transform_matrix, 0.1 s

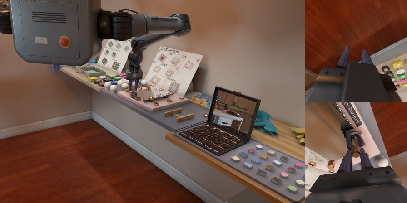R 467 -228 63, 25 10 -96, -35 94 0, 27. L 479 271 142, 0 0 -100, 100 -4 0, 38. Base. Camera -1099 -500 543, 94 9 -33, 11 -99 5
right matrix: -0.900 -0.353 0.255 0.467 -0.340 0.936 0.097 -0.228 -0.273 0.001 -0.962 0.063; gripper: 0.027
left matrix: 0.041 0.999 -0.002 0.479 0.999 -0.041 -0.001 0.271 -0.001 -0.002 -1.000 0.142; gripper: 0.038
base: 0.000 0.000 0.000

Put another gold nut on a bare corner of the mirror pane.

right matrix: -0.922 -0.287 0.261 0.468 -0.276 0.958 0.079 -0.228 -0.273 0.001 -0.962 0.062; gripper: 0.021
